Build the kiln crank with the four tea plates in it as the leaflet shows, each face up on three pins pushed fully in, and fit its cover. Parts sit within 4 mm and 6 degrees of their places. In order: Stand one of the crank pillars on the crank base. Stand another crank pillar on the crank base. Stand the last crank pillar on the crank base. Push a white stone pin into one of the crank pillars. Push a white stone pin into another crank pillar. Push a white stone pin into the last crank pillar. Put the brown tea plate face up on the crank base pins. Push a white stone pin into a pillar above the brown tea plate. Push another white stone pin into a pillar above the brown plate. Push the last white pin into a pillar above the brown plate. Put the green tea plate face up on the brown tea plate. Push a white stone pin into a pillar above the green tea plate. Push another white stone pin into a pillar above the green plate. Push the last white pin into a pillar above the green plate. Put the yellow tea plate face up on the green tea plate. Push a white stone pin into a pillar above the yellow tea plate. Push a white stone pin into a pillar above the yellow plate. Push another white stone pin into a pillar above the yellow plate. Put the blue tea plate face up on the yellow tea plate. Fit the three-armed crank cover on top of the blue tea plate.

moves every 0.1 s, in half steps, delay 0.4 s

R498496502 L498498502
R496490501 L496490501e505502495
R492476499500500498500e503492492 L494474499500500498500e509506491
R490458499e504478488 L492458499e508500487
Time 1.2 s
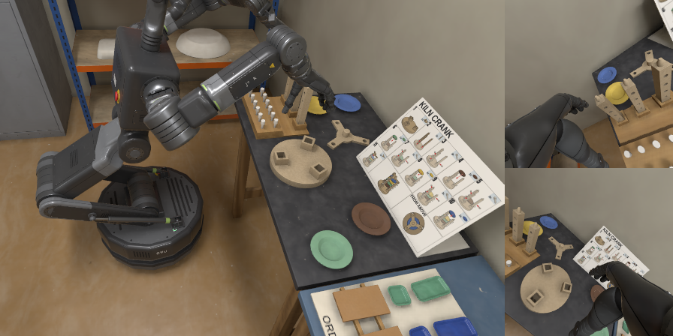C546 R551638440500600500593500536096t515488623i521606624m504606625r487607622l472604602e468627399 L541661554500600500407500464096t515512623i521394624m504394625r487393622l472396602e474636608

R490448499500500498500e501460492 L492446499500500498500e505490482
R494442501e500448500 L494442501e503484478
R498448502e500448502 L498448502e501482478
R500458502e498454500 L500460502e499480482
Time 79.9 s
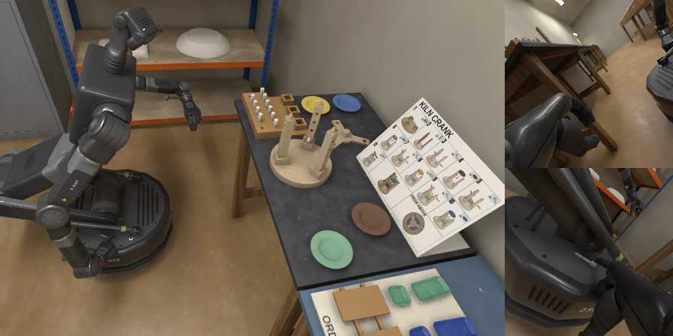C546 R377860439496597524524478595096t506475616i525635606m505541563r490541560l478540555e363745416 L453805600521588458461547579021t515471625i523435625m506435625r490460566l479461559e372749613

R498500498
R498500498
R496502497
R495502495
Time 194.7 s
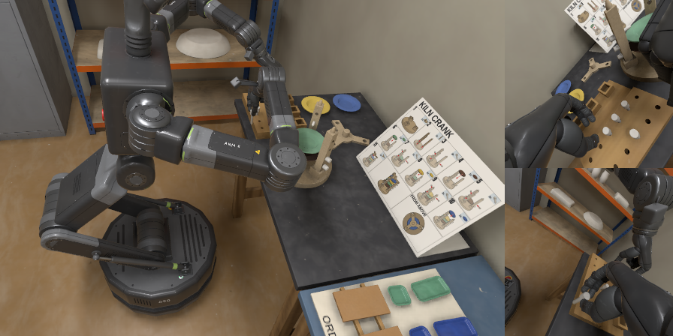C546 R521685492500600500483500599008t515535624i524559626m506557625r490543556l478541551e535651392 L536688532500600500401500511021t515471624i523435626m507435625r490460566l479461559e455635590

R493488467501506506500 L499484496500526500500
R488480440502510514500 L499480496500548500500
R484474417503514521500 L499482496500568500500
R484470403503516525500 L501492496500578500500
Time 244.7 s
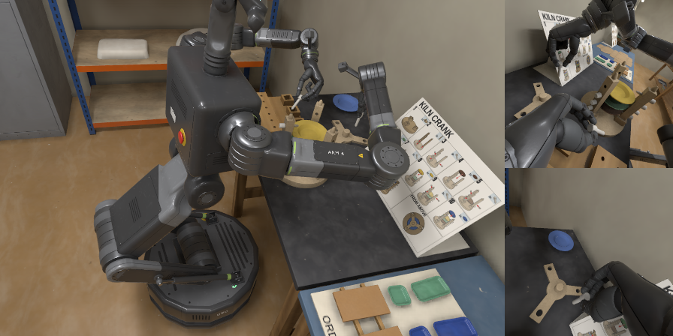C546 R615675490500600500566500575008t514534624i524557626m506557626r489543556l478542551e595644394 L566676510446552434417482553008t515464624i524441625m506441625r490459557l478459551e498660572

L507506481492488515500
L500506486
L497502493500498500500
hold
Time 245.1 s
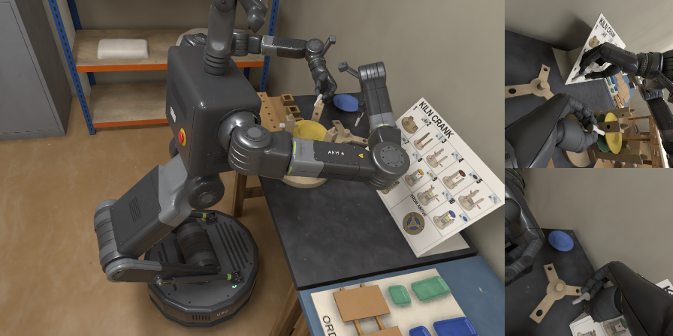C546 R615675490500600500566500575008t514534624i524557626m506557626r489543556l478542551e595644394 L579671502459506409418454534008t515464624i524441625m506441625r490458556l478459551e502664570

hold
L498498498
hold
L497498495
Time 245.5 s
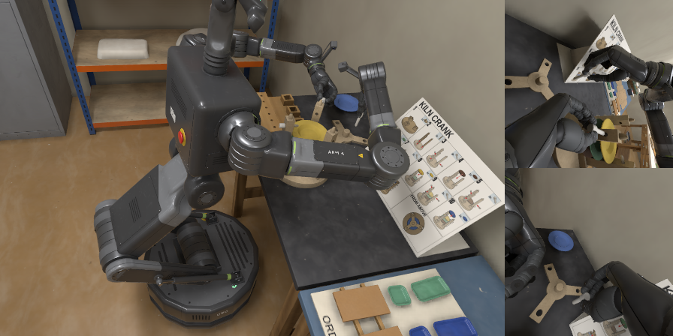C546 R615675490500600500566500575008t514534624i524557626m506557626r489543556l478542551e595644394 L581672499464500407419450531008t515464624i524441625m506441625r490458556l478459551e501665569

L495496495
L493496493500498500500
L492496487500496500500
L491498480
L489498476
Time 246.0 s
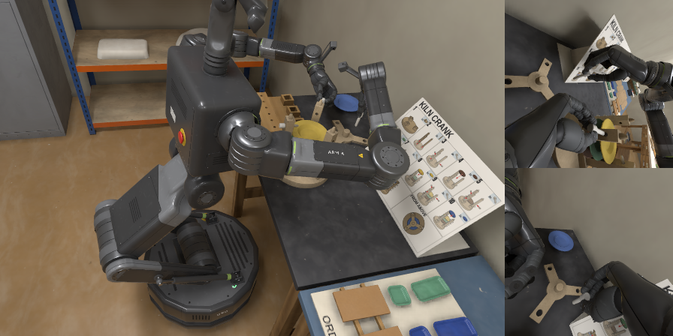C546 R615675490500600500566500575008t514534624i524557626m506557626r489543556l478542551e595644394 L580672499464500407419450531008t515464624i524441625m506441625r490458556l478459551e501665570

L488498472
L486498470
L486498468
L488498470
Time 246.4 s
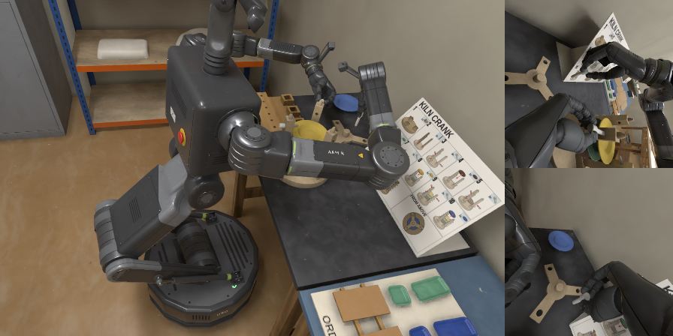C546 R615675490500600500566500575008t514534624i524557626m506557626r489543556l478542551e595644394 L579671496466500406419450530008t515464624i524441625m506441625r490458556l478459551e499665570

L491498477
L494498485
Rt501509497i498494498 L495498491
hold
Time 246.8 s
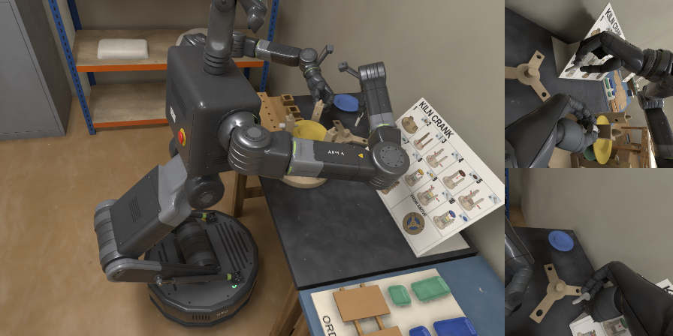C546 R615675490500600500566500575008t514534624i524557626m506557626r489543556l478542551e595644394 L576671490466500406419450530008t515464624i524441625m506441625r490458556l478459551e499666570

hold
hold
R504496484501506508500 Lt500496498i499502499m500502499
R511494465501516522500 L498498498t501500500i500501500m500501500
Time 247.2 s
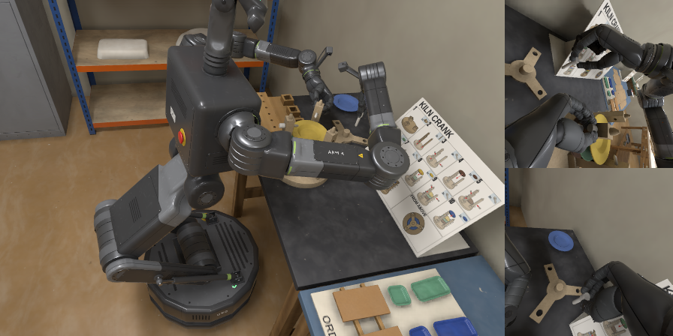C546 R615675490500600500566500575008t514534624i524557626m506557626r489543556l478542551e595644394 L575671487466500406419450530008t515464624i524441625m506441625r490458556l478459551e499666570

R519494436500532540500 L499498496t500501500i500499500m500499500
R523492408500546559500 Lt500501500i500498500m500498500
R518490389501556575500 Lt500502500i500497500m500497500
R507490380502564585500 Lt500503500i500497500m500497500
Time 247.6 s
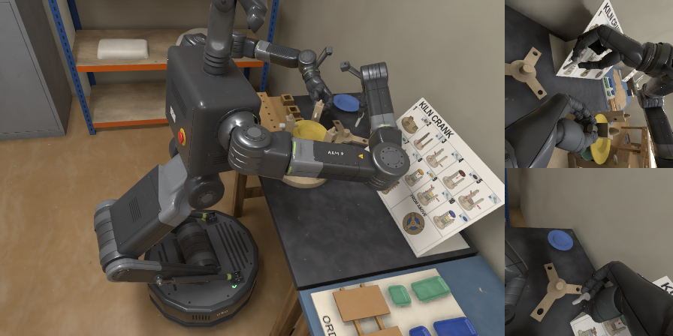C546 R615675488495600500568503573008t514534624i523557626m506557626r489543556l478542551e595644393 L575671487466500406419450530009t515465624i524441625m506441625r490458556l478459551e499666570

R491492378501566589500e481514419 Lt500505500i500496500m500495500r500500503l500501501
R475494379501566589500e473518409 Lm500497500r500501504l501502505
R458494385501566589500e460522397 L499496506t500502500r501503504l500501504
R441496393500566587500 L502496514r500501505l500501503
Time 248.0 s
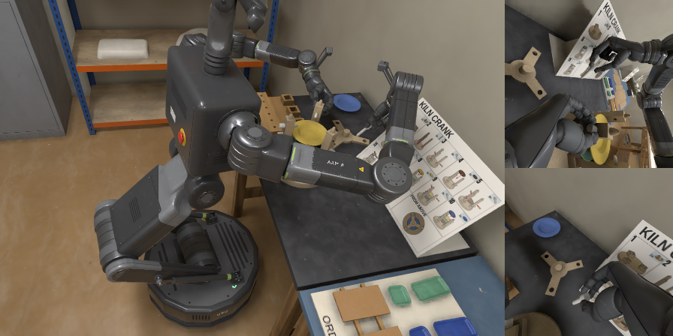C546 R618673468452587512580539545008t514534624i523557626m506557626r489543556l478542551e594646383 L575672487466500406419450530014t515467625i524439625m506439625r490458556l478459551e499666570

R427498403500562585500 L510498528502500498500r500500504l500500502
R419500420501556577500 L516496541505502497500r500499503
R427506447500542559500 L530500561515502492500r500500502l501500502e518476499
R441510473501528538500 L544508577528504486500r500500502e529464496
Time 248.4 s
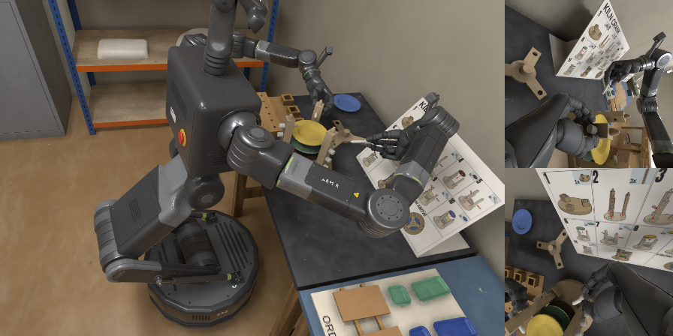C546 R610671444422541547552585511008t514534624i523557626m506556625r489543556l478542551e588650362 L576671488466500406419450529021t515471625i524435625m506435625r490460561l478460555e499666570

R463510493501514520500 L560520589546504478500l500500502e546458490
R481510503499504508500 L569534595558506474500l500500502e551454485
R493506505 L575538598565508469500e553452481
R498500502500498500500 L577540598569508467500e552456477
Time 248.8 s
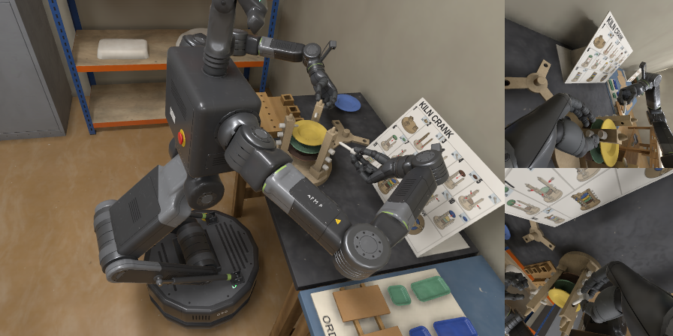C546 R595670430434504575506600500008t514534624i523557626m506557625r489543556l478542551e571652339 L581672498465510407417451526021t515471625i524435625m506435625r490460564l478460558e501664570

L575544598572508466500e544460476
L573544595570508466500
Rt503509498m500498499 L573546595570506466500
L574548593570506466500
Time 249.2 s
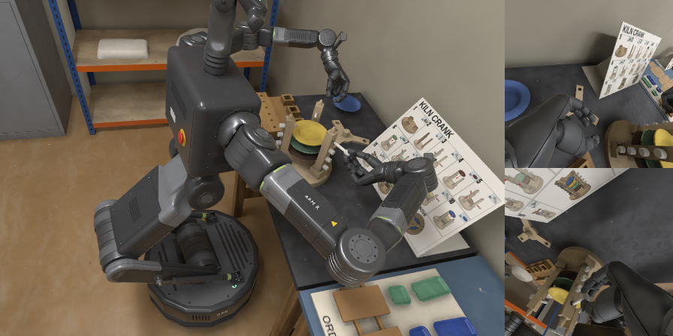C546 R592672431437500578500600500008t514534624i523557626m506557625r489543556l478542551e567651335 L597681520467554422409461511021t515471625i524435625m506435625r490459566l478461560e511654567

L567544584565506469500
L557538571554506473500
Rt502507498 L539528552539504479500
Rt502506498i499494498m500499499r500500501l501499501 L522516531526504486500
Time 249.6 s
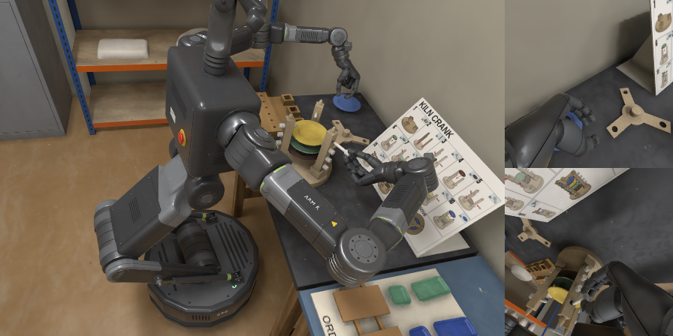C546 R591672430437500578500600500008t514534624i524557626m506557625r489543556l478542551e567651335 L614693542483591462402482502021t515471625i524435625m506435625r490459566l478461560e520648561

Rr500500502 L510506514513502492500
Rl501499502
L498500500
hold
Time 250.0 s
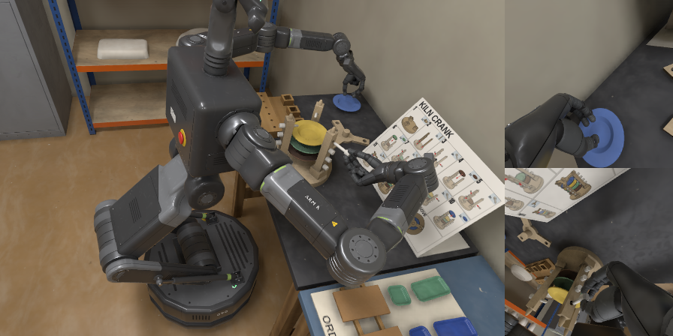C546 R592672430437500578500600500008t514534624i524557626m506557625r489543556l478542551e567651335 L626701557498600496400498502021t515471625i524435625m506435625r490459566l478461560e525649557

hold
hold
R495498503 L496498501
hold
hold
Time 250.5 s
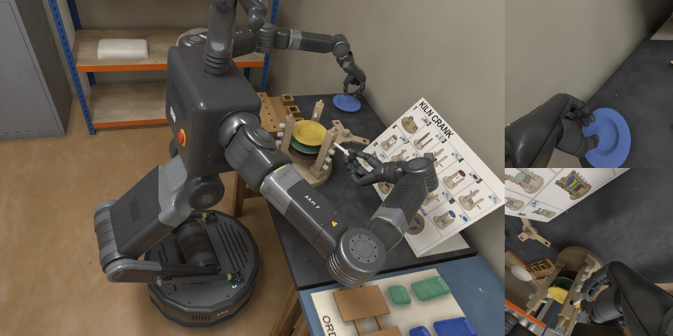C546 R592672430437500578500600500008t514534624i524557626m506557625r490543558l478541553e567651335 L627702558500600500400500502021t515471625i524435625m506435625r490459566l478461560e525649557

R498498502 L498498502
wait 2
Lt500502500i500496500
Lt500516502i500479500m500489501r500500503l501501501
Lt499539498i499461496m500468499r498491529l501501516
Lt500554487i499448486m498447489r495456548l497480540
Lt498545483i497457483m498453486r494419535l492437538
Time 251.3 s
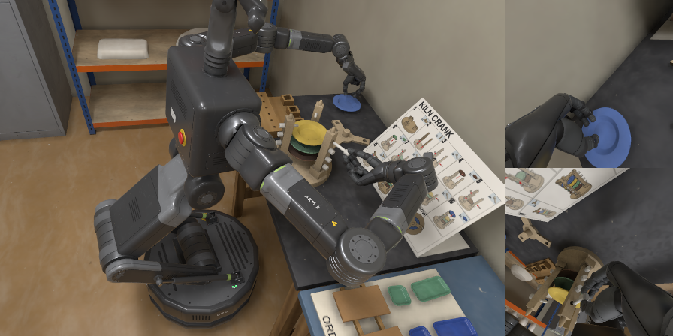C546 R591672431437500578500600500008t514534624i524557626m506557625r490543558l478541553e567651335 L627702559500600500400500502021t515471625i524435625m506435625r490459566l478461560e525649557

Lt500528483m498467484r499422508l489417506
Li498490493r502454491l493437483
Lr503485493l499473481
Lr501494497l501493492
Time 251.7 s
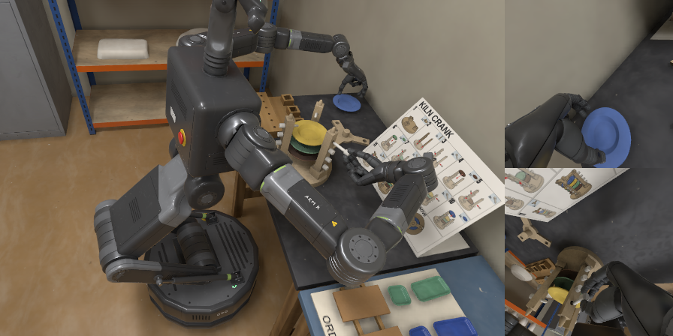C546 R591672431437500578500600500008t514534624i524557626m506557625r490543558l478541553e567651335 L627702559500600500400500502094t515508624i524396621m506403624r488450598l479461580e525649557

R498498500498502498500 Lr501497498l501498497
R496496499498506498500
R494494499496508497500
R494494499494510497500
